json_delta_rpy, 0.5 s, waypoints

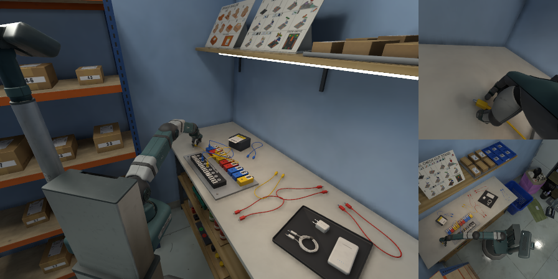R 857 43 15, 11 30 -95, 92 -39 -1, 16, tips 15 25 124, 15 68 125, 6 43 74. Base. Camera -438 -438 742, 86 25 -45, 26 -96 -3

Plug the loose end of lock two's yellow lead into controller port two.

{"arm": {"position": {"x": 0.1, "y": 0.0, "z": 0.0}, "grip": 0.03, "thumb": {"thumb_x": 0.1, "thumb_y": 7.8, "thumb_z": 0.0}, "index": {"index_x": 0.1, "index_y": -9.2, "index_z": 0.1}, "middle": {"middle_x": 0.4, "middle_y": 0.2, "middle_z": -0.1}}}
